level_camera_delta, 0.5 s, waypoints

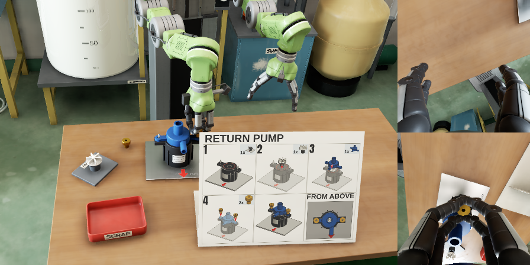R 43 845 992, 0 100 0, 40 0 -91, 0, tips 19 -2 145, 18 4 146, -18 2 145, -18 -4 146. L 287 847 1159, -10 99 -6, -96 -8 26, 126, tips 18 74 147, 18 -74 147, -18 -74 147, -18 74 147. Base. Camera 1833, 3 65 76, 100 -5 0

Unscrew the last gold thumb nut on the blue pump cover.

R501501500500362500500t499507496i500487493m500488494r500512494 L500500500 B500500500
